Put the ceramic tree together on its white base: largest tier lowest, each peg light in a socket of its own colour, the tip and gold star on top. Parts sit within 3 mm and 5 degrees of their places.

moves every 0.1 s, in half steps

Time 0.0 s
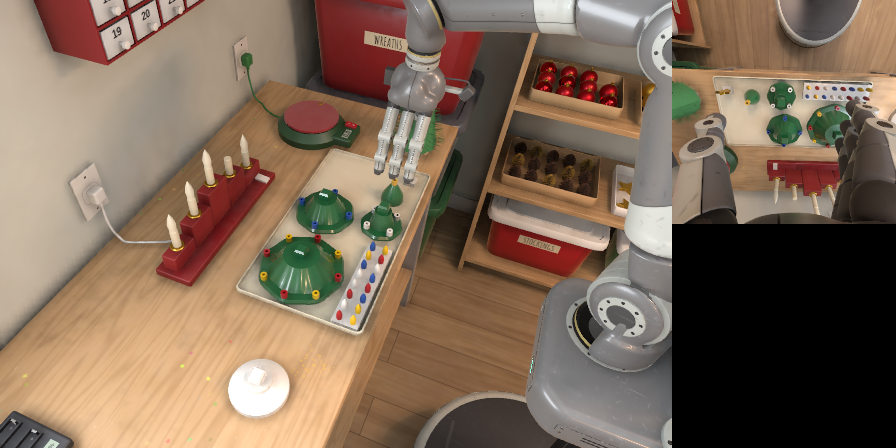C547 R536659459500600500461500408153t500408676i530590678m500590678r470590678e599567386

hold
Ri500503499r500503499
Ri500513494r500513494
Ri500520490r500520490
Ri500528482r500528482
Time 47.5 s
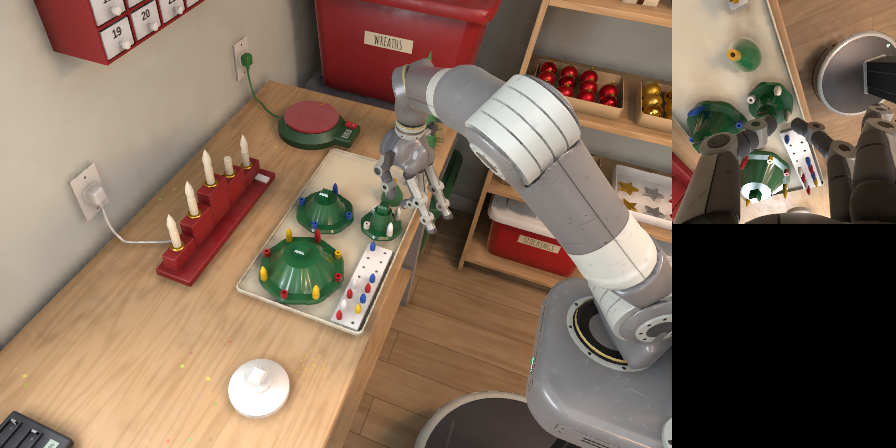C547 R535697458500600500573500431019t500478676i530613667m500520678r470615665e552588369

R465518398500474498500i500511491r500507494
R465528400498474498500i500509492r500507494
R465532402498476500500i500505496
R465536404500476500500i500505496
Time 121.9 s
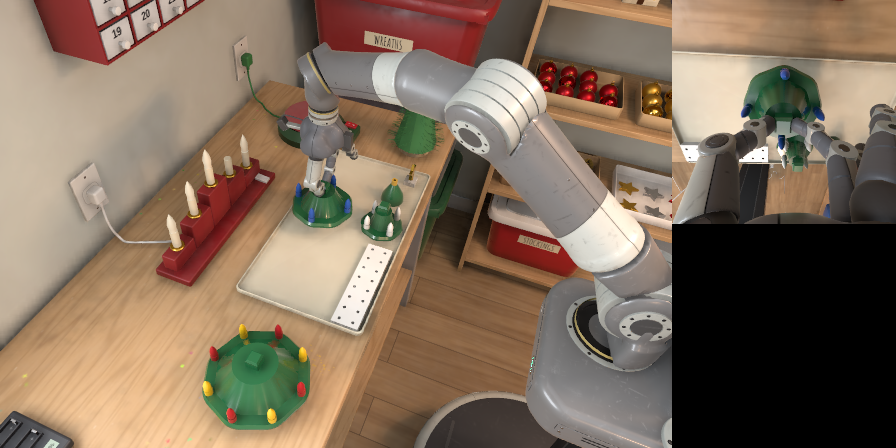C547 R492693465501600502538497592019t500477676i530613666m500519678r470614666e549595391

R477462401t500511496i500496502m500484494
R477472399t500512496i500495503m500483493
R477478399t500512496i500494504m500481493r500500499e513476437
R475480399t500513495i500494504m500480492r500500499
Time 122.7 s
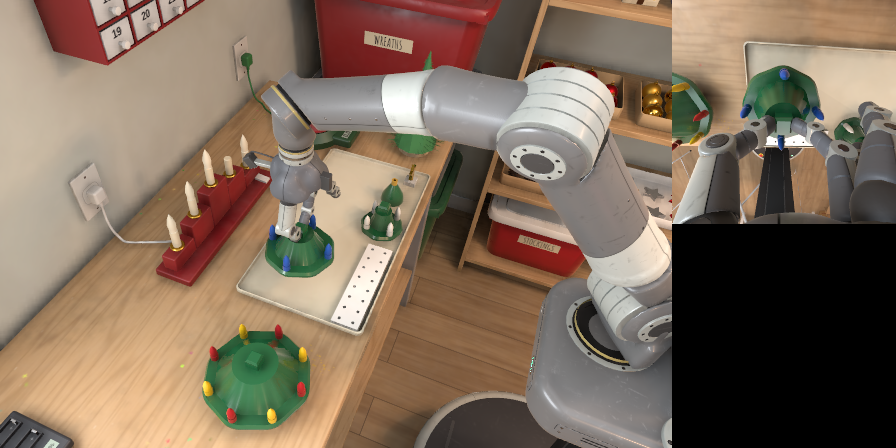C547 R482683420501600503538497592018t500477676i530603672m500519678r470611668e557584365

R475480397i500496502m500475489
R475480397t500517493i500496502m500474488r500499501
R477478399
R477478399t500519493i500496502m500472487r500497502
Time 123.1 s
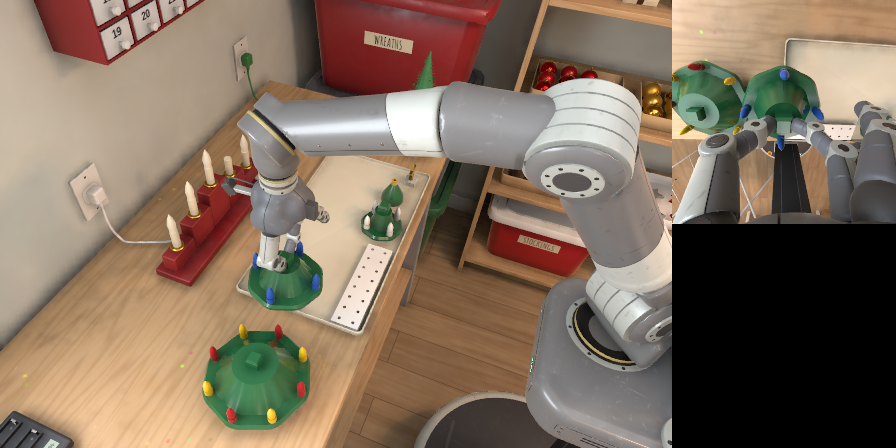C547 R476679398501600503538497592018t500478675i530599674m500519678r470610669e561581356

R477480399
R475480397i500496502
R475482397r500498501
R475482399
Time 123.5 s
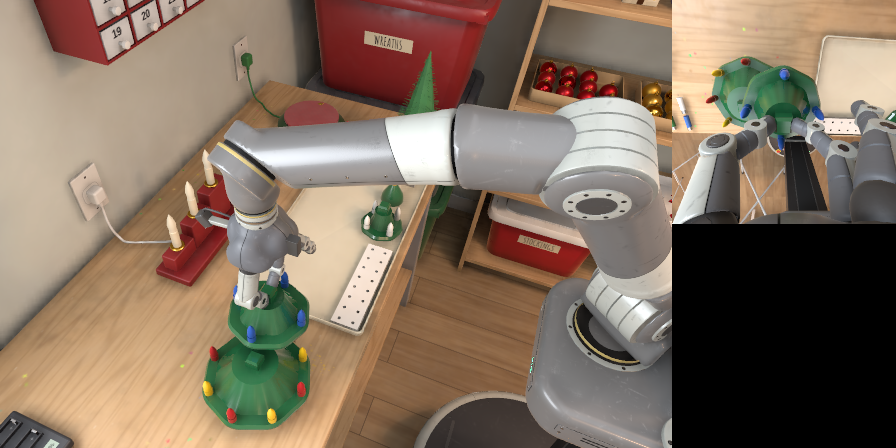C547 R470676375501600503538497592018t500478676i530596676m500519678r470608670e562582348

R479488405r500498501
R482492415r500496502
R487502439
R492510466r500496502e493512482
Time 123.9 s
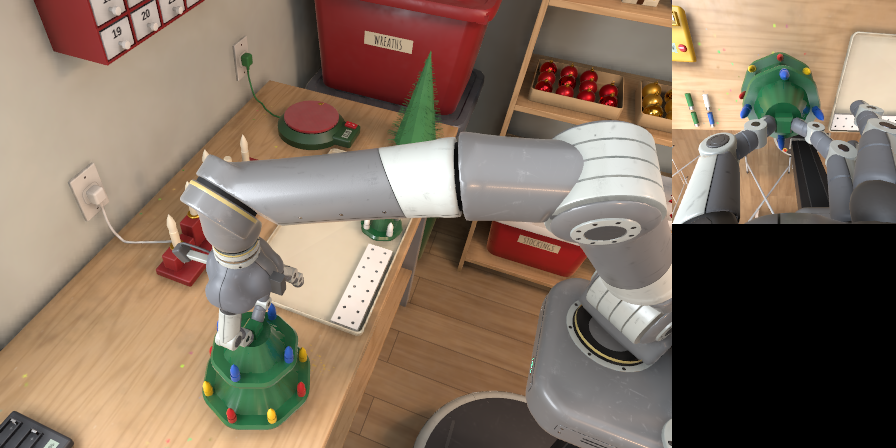C547 R467675359501600503538497593018t500478676i530595676m500519678r470603673e561584342

R495508486r500496502
Rr500496502
hold
Rr500496502
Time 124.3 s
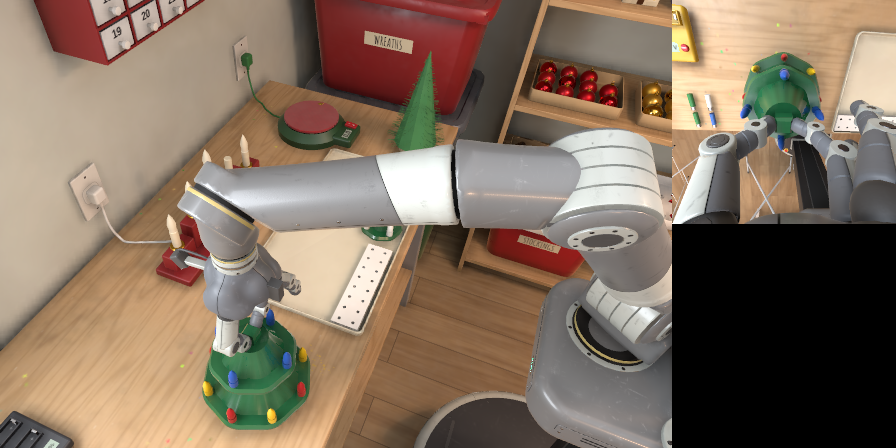C547 R466676358501600503538497593018t500478676i530595676m500519678r470600674e561585341

hold
R500502502
R500508504502498498500
R500514504
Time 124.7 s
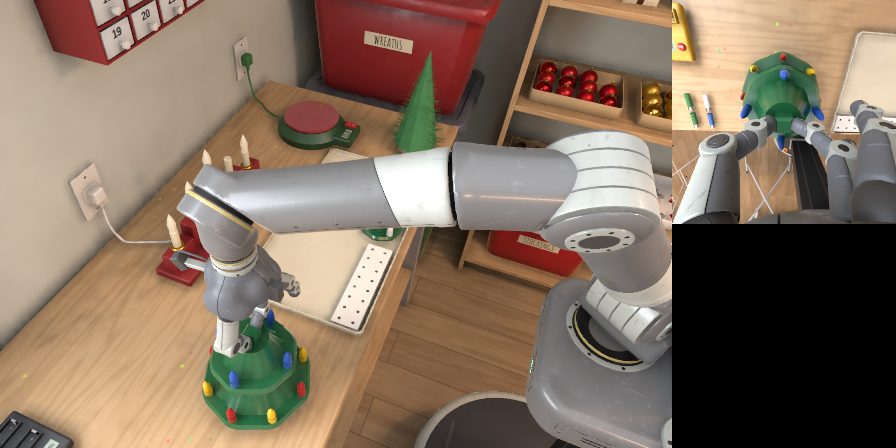C547 R466678359502600504537496593018t500478676i530595676m500519678r470597676e560586341

R500518500
R502518500
R502516500
R502514500
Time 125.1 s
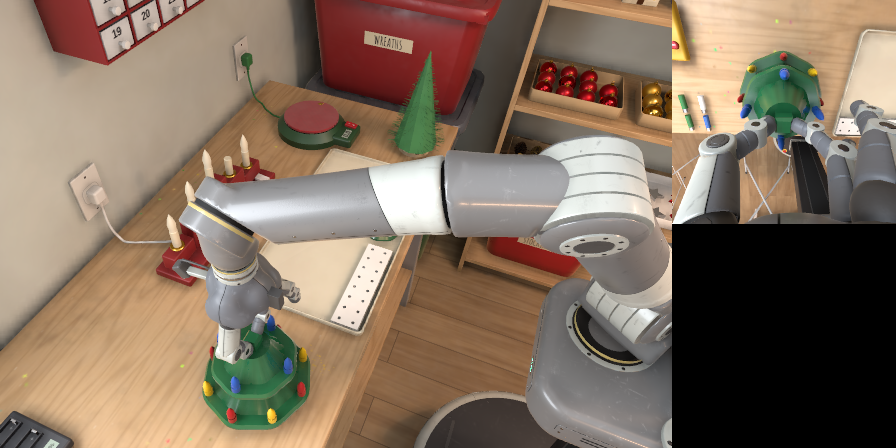C547 R466682359502600504537496593018t500478676i530595676m500519678r470597676e559587340

R500512500
R500506500
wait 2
Rt500509497m500485495
Rt500499500m500499500
Rt500498500m500501500
Rt500497500m500503500
Rt500497500m500503500
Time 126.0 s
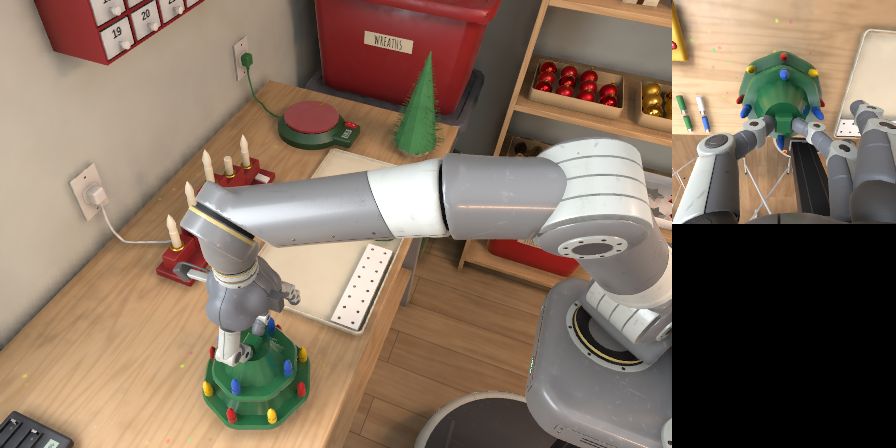C547 R466683359502600504537496593022t500475676i530595676m500521678r470597676e559587340

R502498500t500497500m500504500
R502486500t500497500
R500466502i500508496r500508496
R504440510t500499500i500517491r500516490
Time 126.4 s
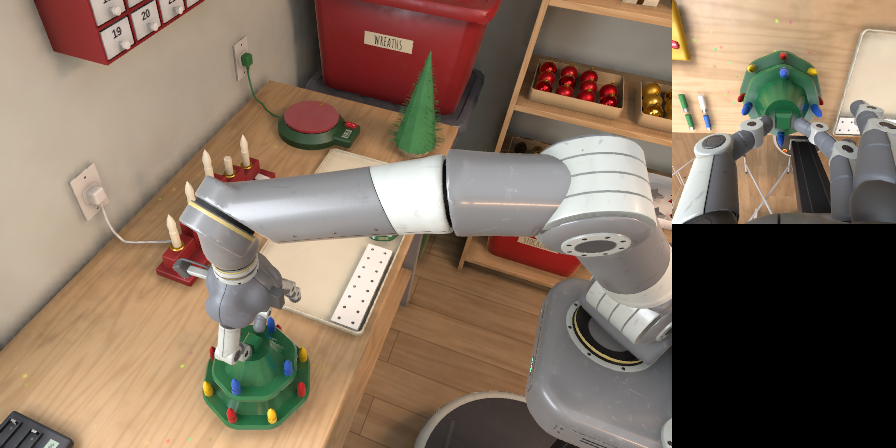C547 R466681359502600504537496593028t500473676i530595676m500524678r470597676e560586340

R513428523i500523486m500501500r500521487
R531450553i500516489r500518487
R546486580i500512491r500513490
R553512592i500509493
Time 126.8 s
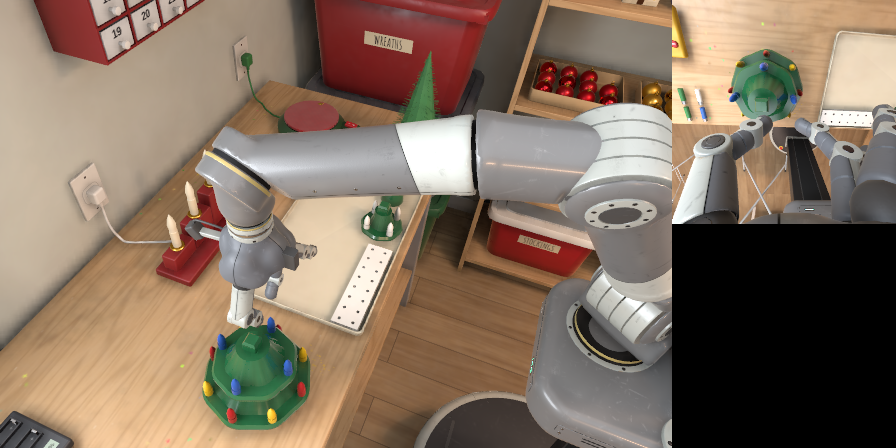C547 R473670369502600504537496593030t500472676i530618663m500525678r470618663e566580346

R553522592
R552526590500502500500i500503497r500505496
R552526590r500505496
R553526592500500500500i500502498r500503497
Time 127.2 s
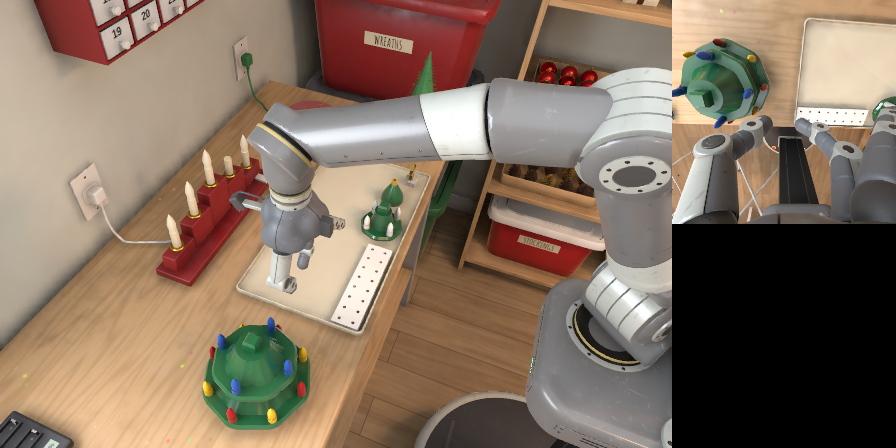C547 R483675387501600503538497593030t500472676i530623659m500525678r470622659e571576353

R552528590i500504496
R552528590r500501499e505494522
R552526590r500504497
R552526590
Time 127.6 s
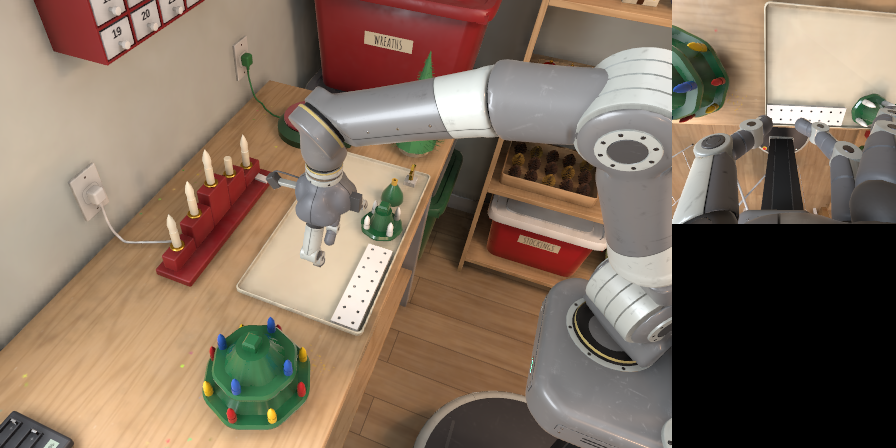C547 R495681407501600503537497593030t500472676i530622660m500525678r470622660e573574359

R552528590r500502498
R552528590500502500500
R554528589
R552526590
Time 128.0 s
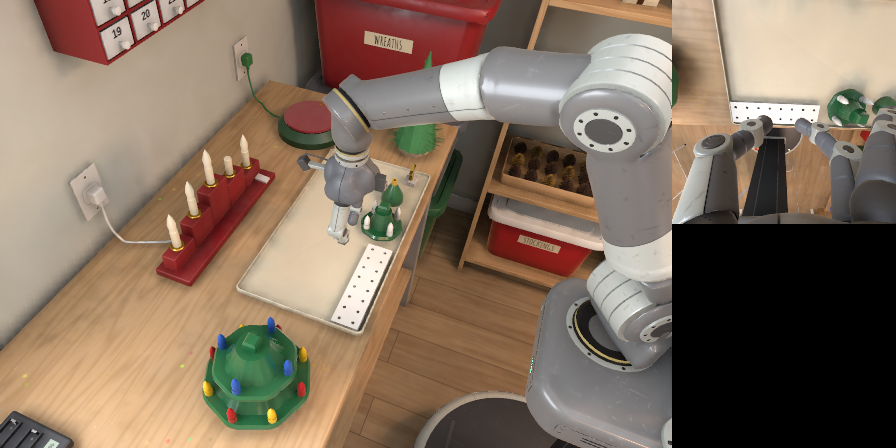C547 R508688429501600502538498593030t500472676i530622660m500525678r470625657e571574367

R552526590
R552528590
R552528590
R552526590
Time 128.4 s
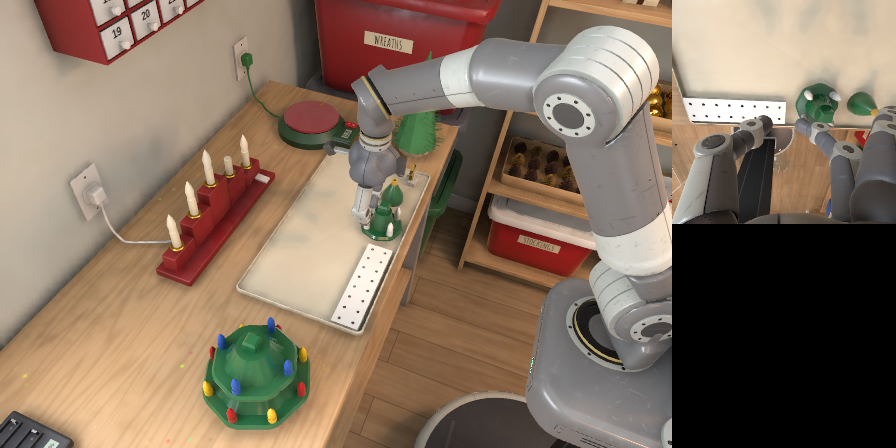C547 R520694448501600502538498593030t500472676i530622660m500525678r470625657e568577376

R550526584
R539520566
R526514545
R513506521
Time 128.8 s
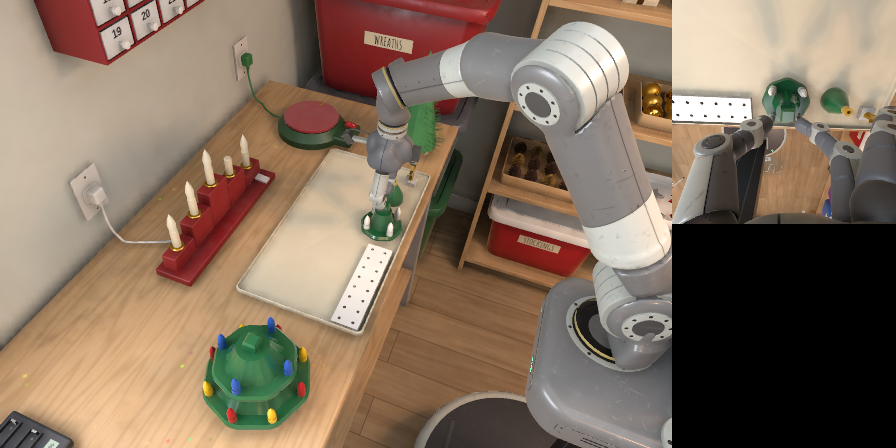C547 R528698463501600502538498593030t500472676i530622660m500525678r470625657e565580385

hold
hold
hold
R500512500
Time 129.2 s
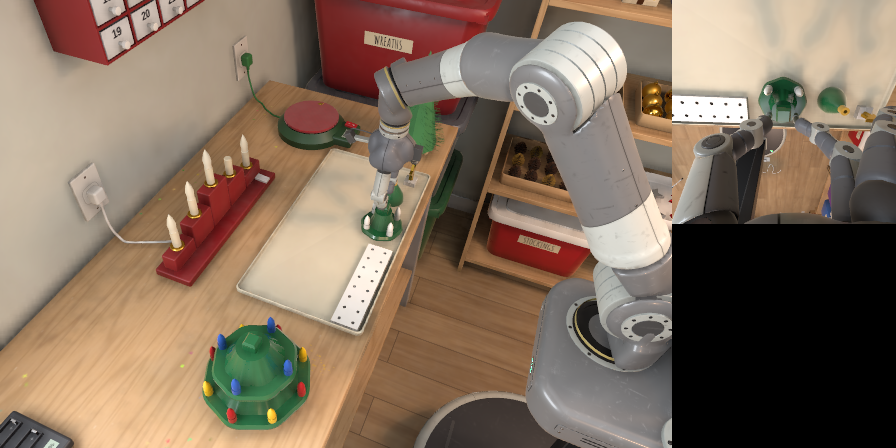C547 R529699464501600503538497592030t500472676i530622660m500525678r470625657e565580385

R498526500
R498530500
R500524500
R502518500
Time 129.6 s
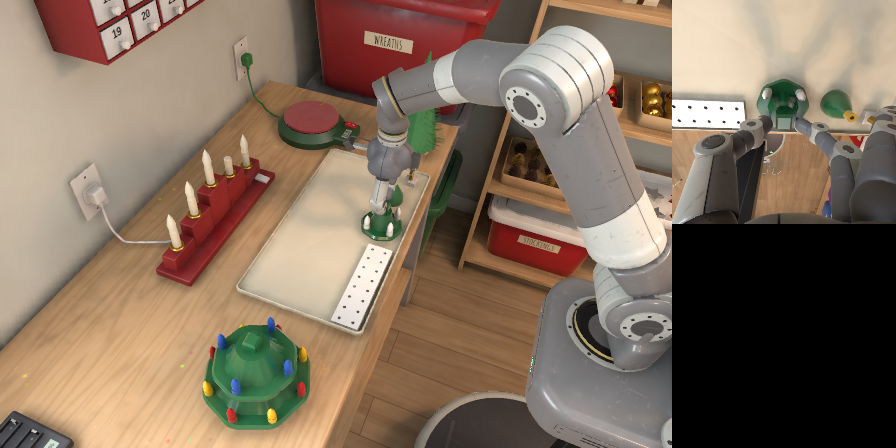C547 R529704464502600502538497592030t500472676i530622660m500525678r470625657e563582386

R500514500500500502500
R500508500
hold
hold
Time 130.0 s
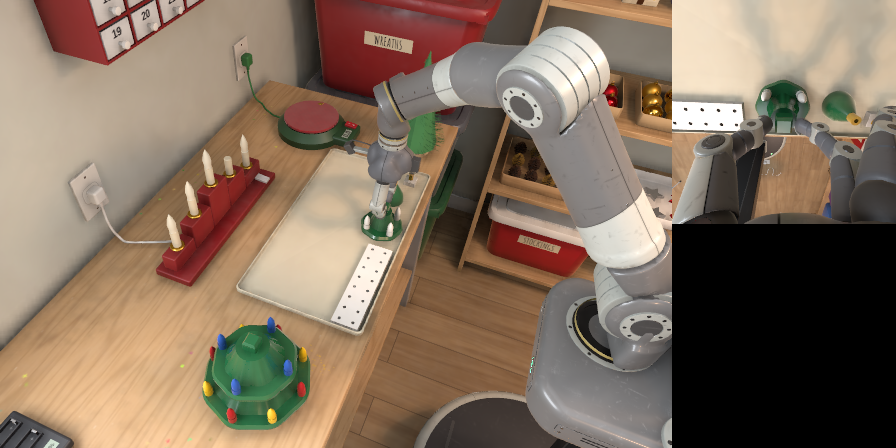C547 R529706464501600502538497593030t500472676i530622660m500525678r470625657e562583387

hold
R500502500t500504500i500503497m500495500
Rt500505500m500494500
Rt500505500
Rt500505500m500494500
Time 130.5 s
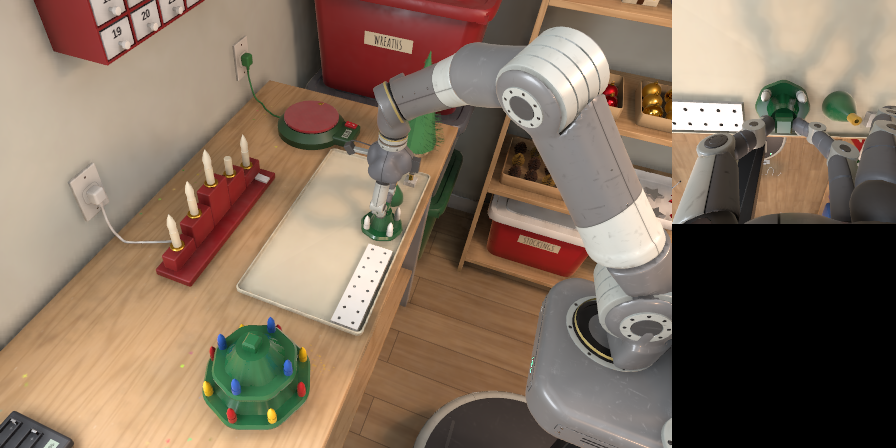C547 R529707464501600502538497592022t500476676i530621660m500521679r470625657e562583387

Rt500501500m500497499
Rt500506498i500502498m500489496r500497503
Rt500512496i500498501m500481492r500493506
R500498500t500515493i500495504m500476489r500493506
R500490500t500515494i500493505m500477490r500492506
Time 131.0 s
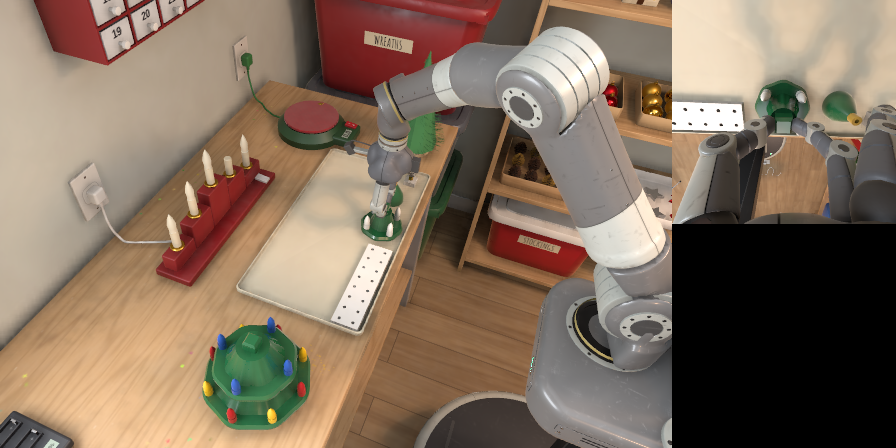C547 R529707464501600502538497592019t500477676i530616665m500519678r470619662e562583387

R498476498t500516494i500495504m500476490r500492506
R494458490i500497502r500492506
R487444477i500499500r500492505
R472444451r500492505
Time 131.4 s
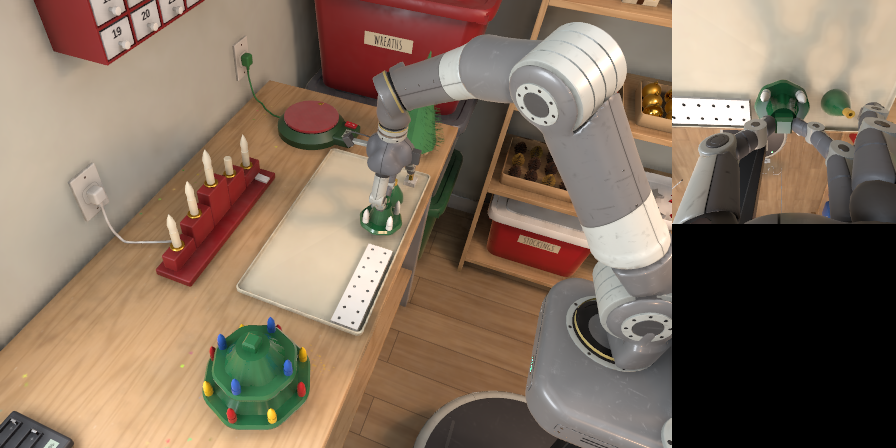C547 R527698461500600503538497592018t500478675i530607671m500519678r470611668e566579384

R458452428i500501499r500492505
R452460416r500492505e518484449
R450462414r500492504
R450464416
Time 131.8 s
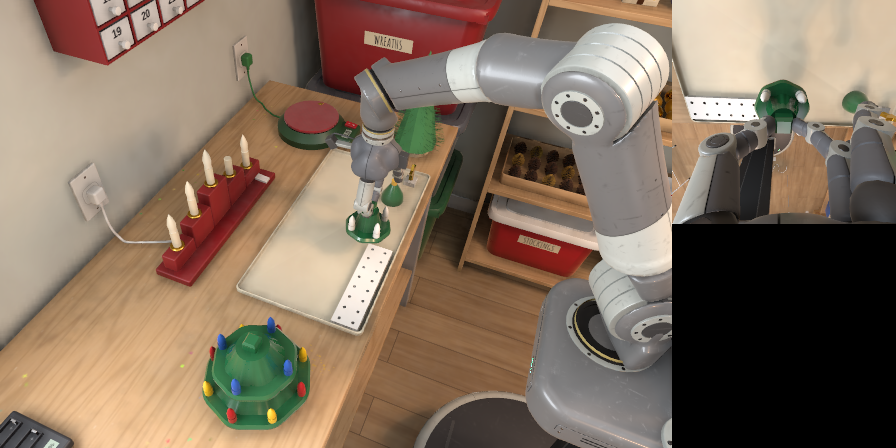C547 R519690447501600503538497592018t500478675i530603673m500519678r470602673e571575373

R450464416
R450466414r500496501
R450466414
R450466416
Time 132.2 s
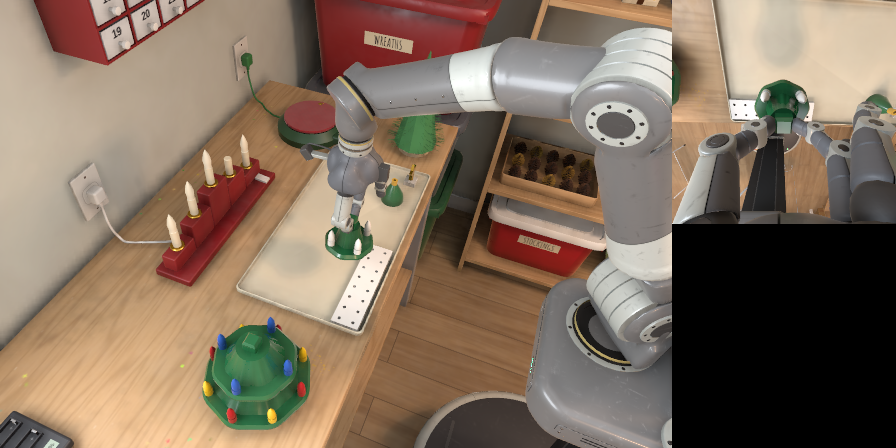C547 R506681426501600503538497592018t500478675i530603673m500519678r470595676e575573365

R450464416498498500500
R452466414
R450466414
R450466414
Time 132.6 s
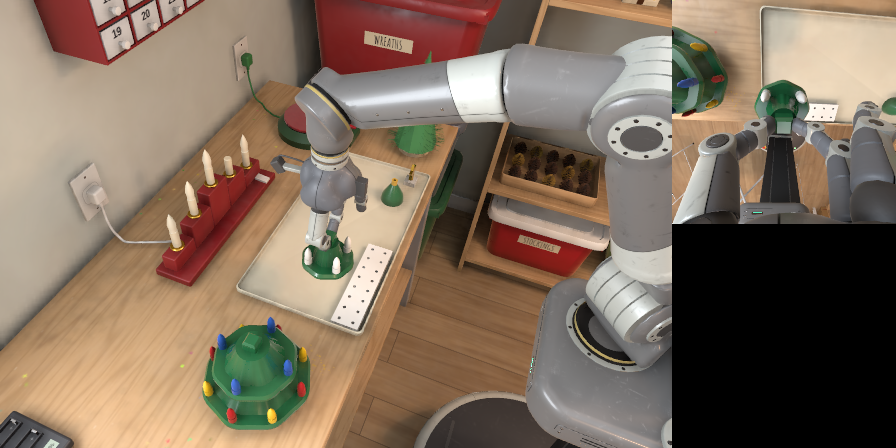C547 R495674407501600503537497593018t500478675i530603673m500519678r470594676e576572360

R450466414
R452466416
R450464416
R450464416e478516467
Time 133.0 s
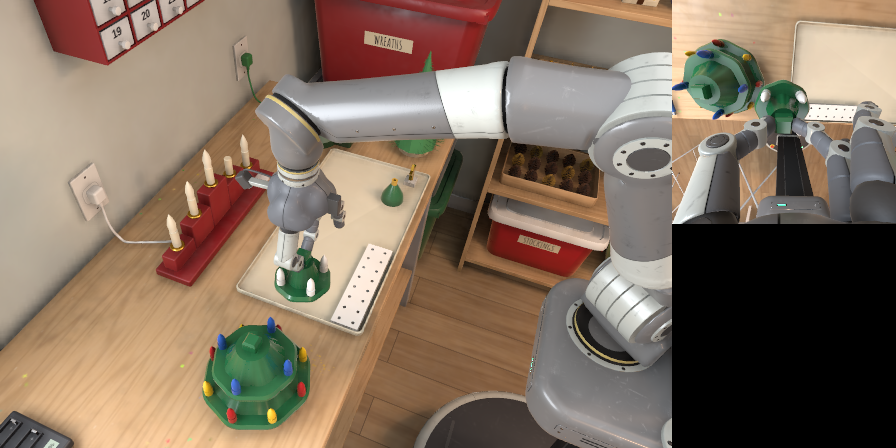C547 R485667391501600503537497593018t500478675i530603673m500519678r470594676e574574354

R450466414
R450468414
R452472416
R454484420
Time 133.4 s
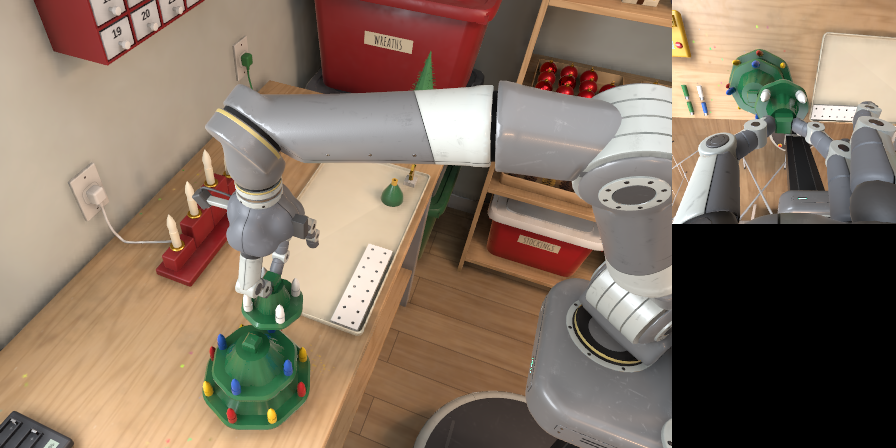C547 R473659370501600503537497593018t500478675i530603673m500519678r470594676e568579347

R458496428
R472512453
R487520479
R496514496
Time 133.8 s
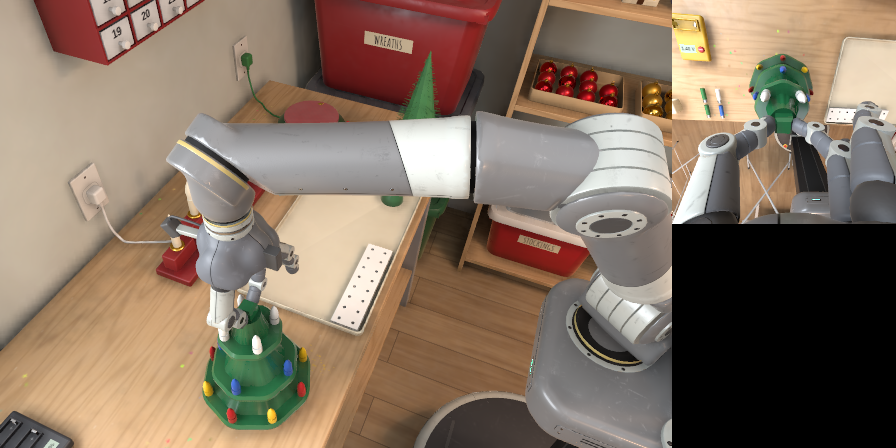C547 R466661359501600503537497593018t500478675i530603673m500519678r470594676e563583343

hold
hold
hold
hold
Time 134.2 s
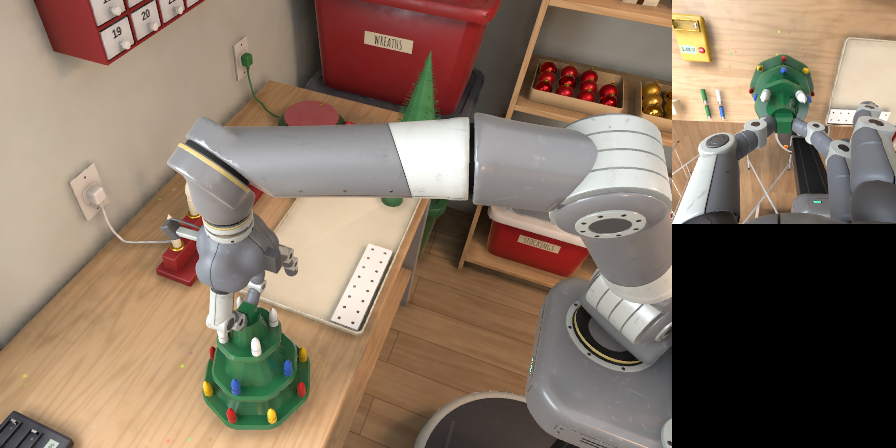C547 R466662359501600502537498593018t500478675i530603673m500519678r470594676e563583343

R502508500502498500500
R504516498506498500500
R504520498
R502518500
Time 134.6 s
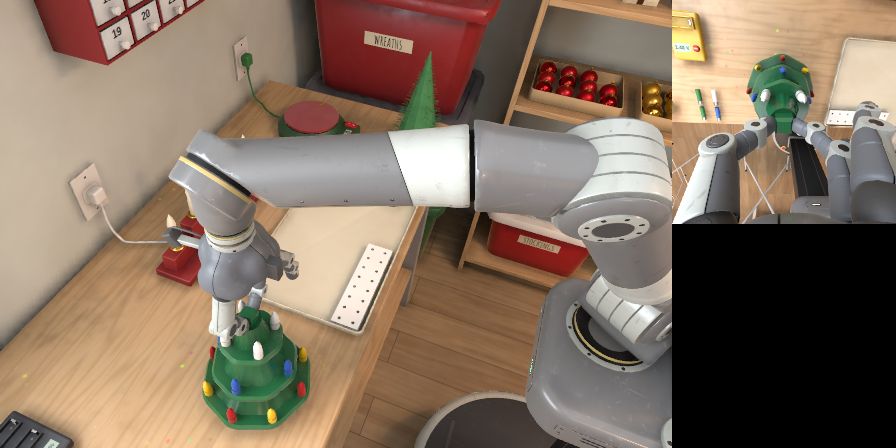C547 R466665358501600505536495593018t500478675i530603673m500519678r470594676e563583342

R500518502
R500520500
R500518500
R500512500
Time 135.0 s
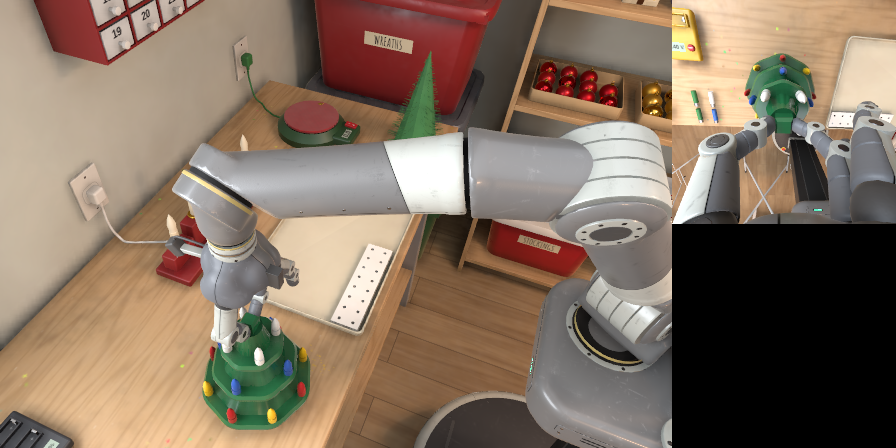C547 R466669358501600505536495593018t500478675i530603673m500519678r470594676e562584342

hold
R502502500
hold
hold
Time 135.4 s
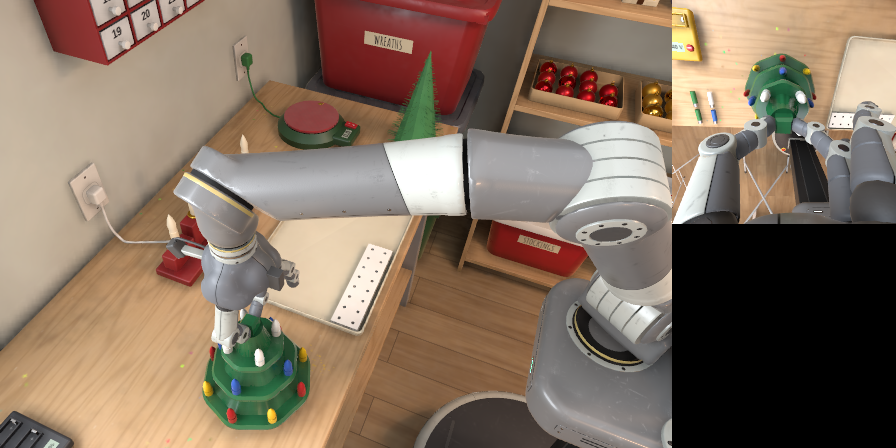C547 R466670358501600505536495593018t500478675i530603673m500519678r470594676e562584342

Rt500507498i500503499m500487496
R500500500t500501500i500501500m500499500
Rt500498500m500501500
Rt500497500m500502500
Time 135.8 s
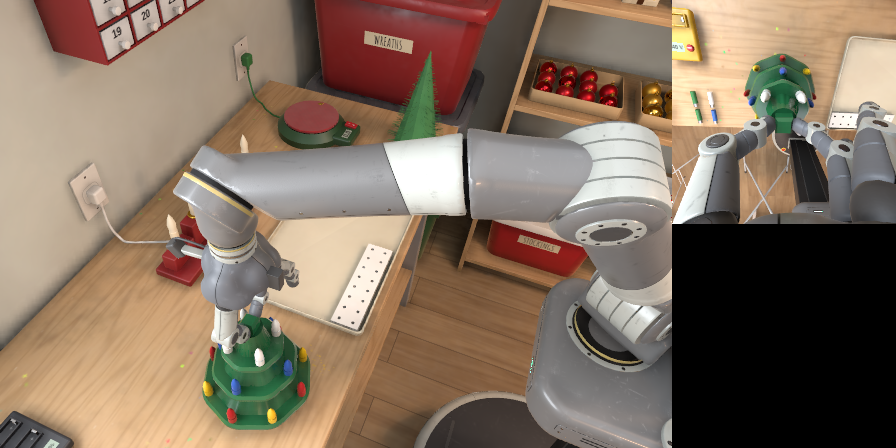C547 R466670358501600505536495593021t500477676i530604673m500521679r470594676e562584342

Rt500496500m500503500
R500498500t500496500i500502499m500504500r500502499
R500484500t500498500i500504498r500504498
R502466502i500509494r500516491
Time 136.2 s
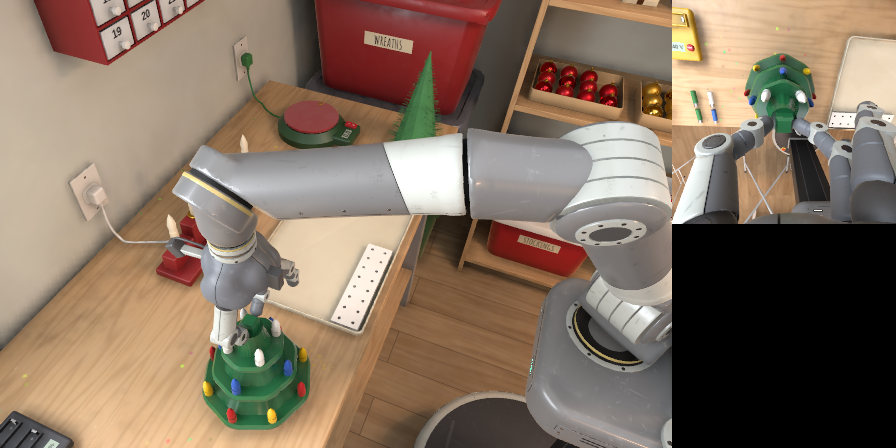C547 R466669358501600505536495593028t500473676i530604673m500524679r470596675e562584342

R506440510i500515489r500520489
R511428523500498500500i500513491r500517490
R527452553500494500500t500499500r500515490
R542488580500494498500i500512490r500510492
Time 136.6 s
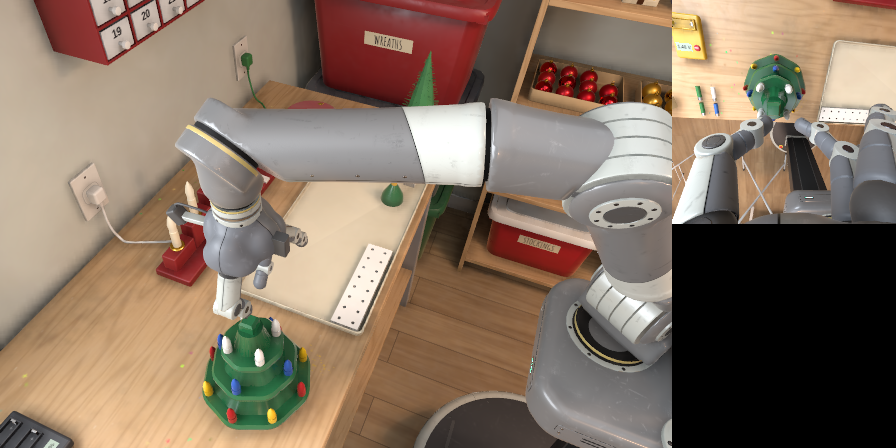C547 R470656364500600505534495594029t500473676i530615665m500525679r470616664e567580346

R549512592500494498500r500508494
R549522592500492500500r500504496
R548526590500492500500
R548526590502494498500
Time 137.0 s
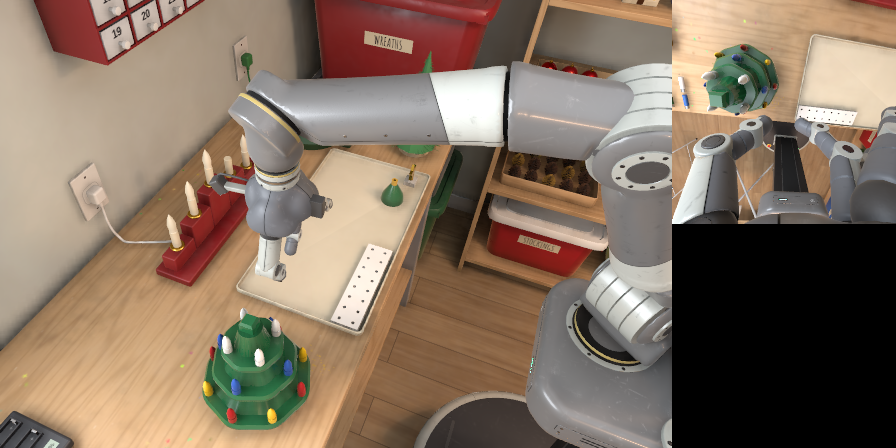C547 R480661384500600505529495596030t500472676i530624658m500525679r470622659e573575353

R548528590502494498500i500501499
R548528588502494500500r500503497
R548526590500494500500r500503497e511492521
R548526590500492500500r500506495
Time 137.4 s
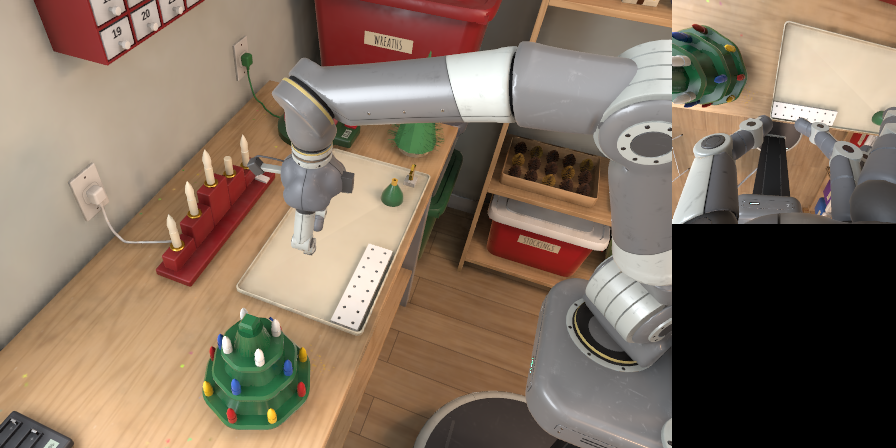C547 R491667404501600505524495597030t500472676i530624657m500525679r470618663e577572359

R546530588502492500500
R546528588502494500500
R548526590502494500500
R548526590502494500500
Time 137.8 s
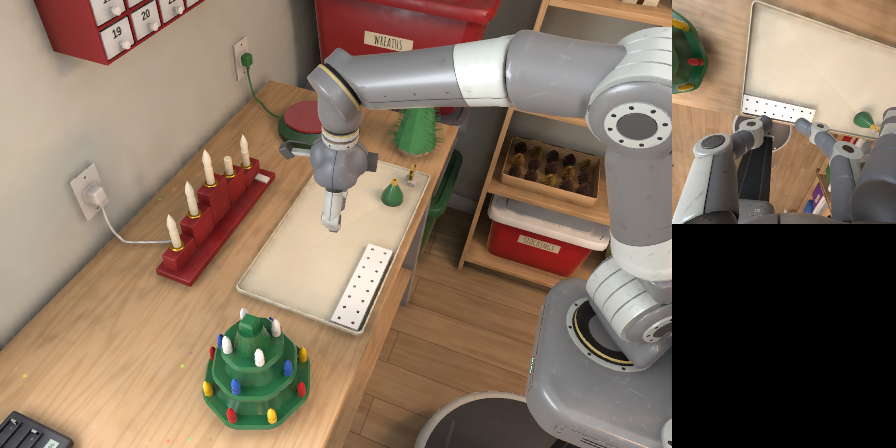C547 R502673423500600506519494598030t500472676i530625657m500525679r470624657e577572365

R548528588500494500500
R546528590500492500500
R546528590502492500500
R548528588502494500500
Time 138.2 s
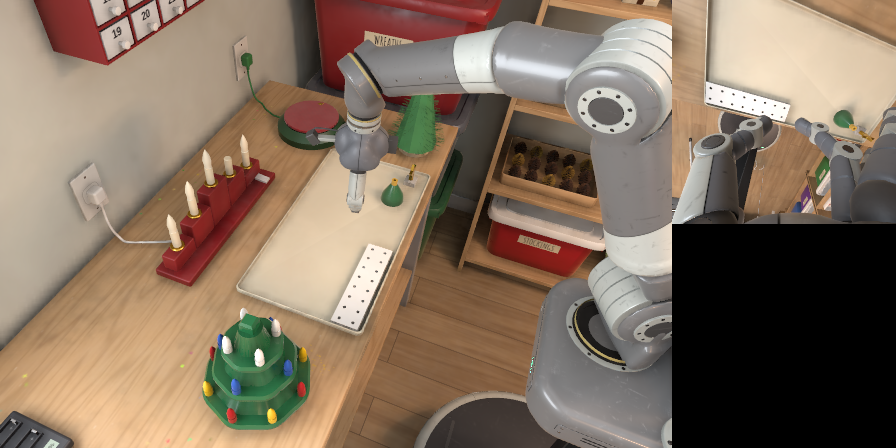C547 R512679443500600506513495599030t500472676i530625657m500525679r470625657e575573372

R548528588502494500500
R548528590502494500500
R546528590502494500500
R546526590502494500500
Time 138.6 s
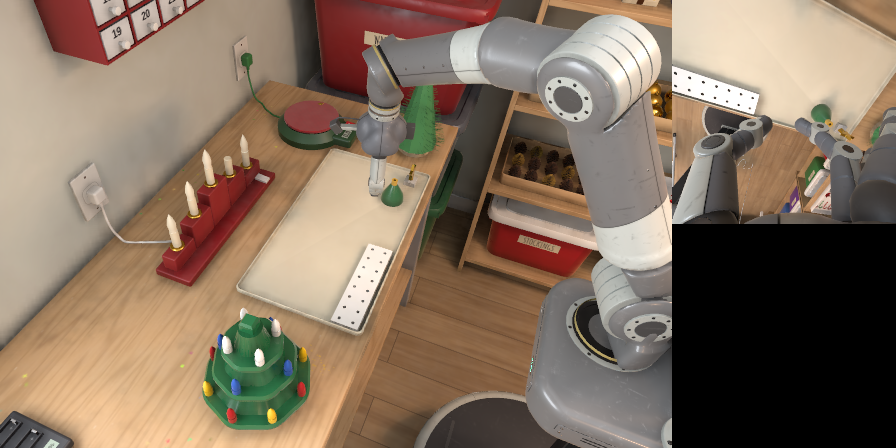C547 R522685460500600506509494599030t500472676i530625657m500525679r470625657e570576382

R546528588502492500500
R548532586502492500500
R546540582502494500500
R540548574502494500500e479532553
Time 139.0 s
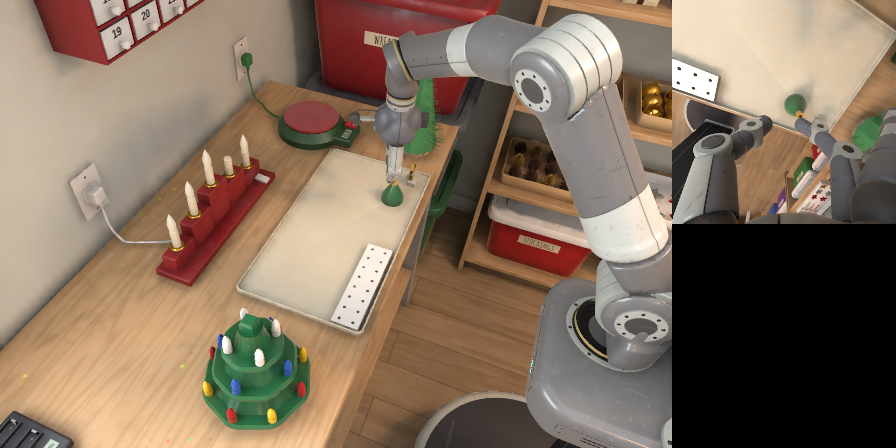C547 R533693481500600506502494600030t500472676i530625657m500525679r470625657e567582394

R527548551e482528539
R513538525502496502500e489518525
R504520508
hold
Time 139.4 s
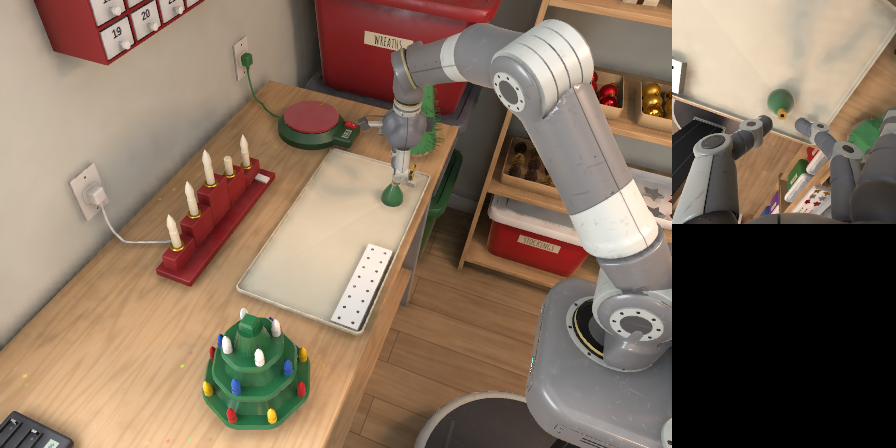C547 R537701489500600507499493600030t500472676i530625657m500525679r470625657e564586401

hold
hold
hold
R500500500
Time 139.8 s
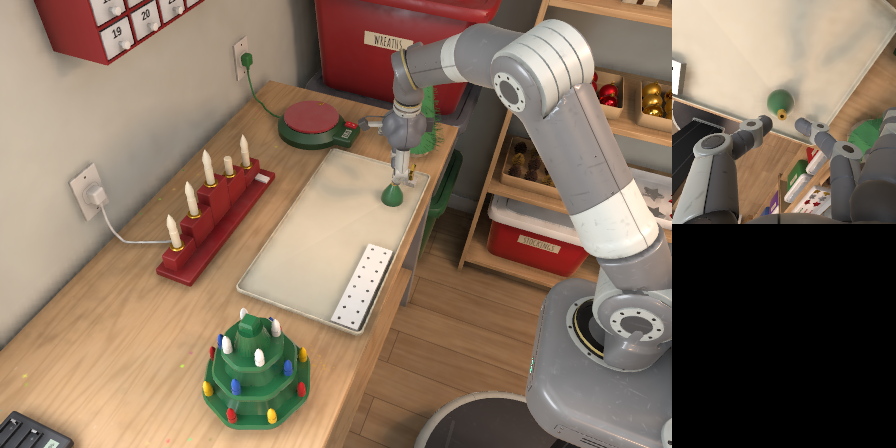C547 R537701489500600507499493600030t500472676i530625657m500525679r470625657e564586401

R500508500t500501500m500496499
R500520500t500506498i500497503m500489496r500498502
R500528500t500502500i500499500m500496499r500500499
R500526500t500507498i500496503m500490497r500498502
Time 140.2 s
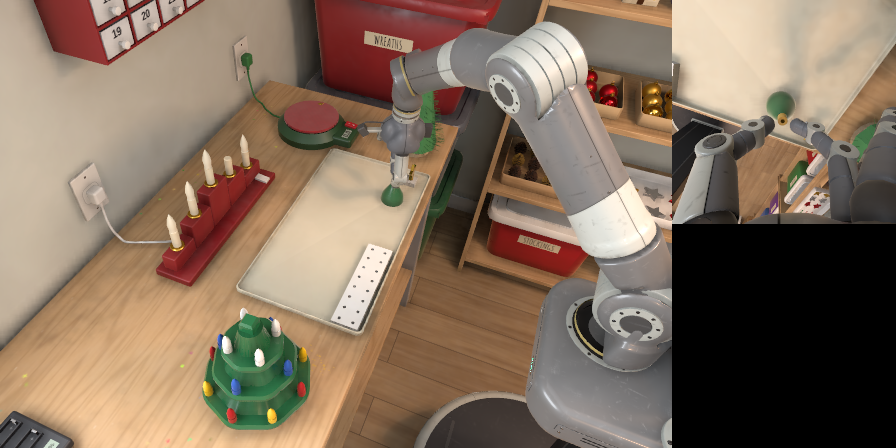C547 R537706489500600507499493600020t500475675i530623659m500519676r470623659e563588402

R502522500t500501501i500501499m500503502r500501499
R502518500t500503499i500503497m500496499r500502498
R500512498t500499501i500503497m500505502r500503497
Ri500505496r500503497
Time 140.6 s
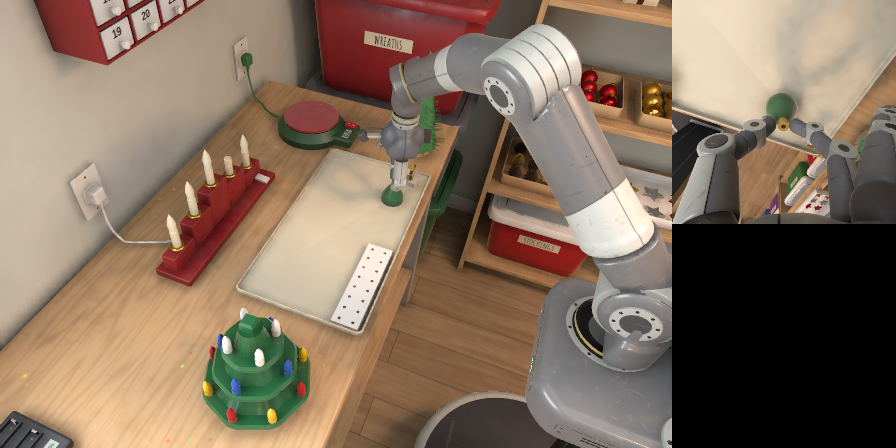C547 R537709489500600507499493600018t500477675i530619662m500518677r470621660e562589403

R500500500i500503497r500505496
Ri500506494
Rr500503497
Rt500504500m500495500
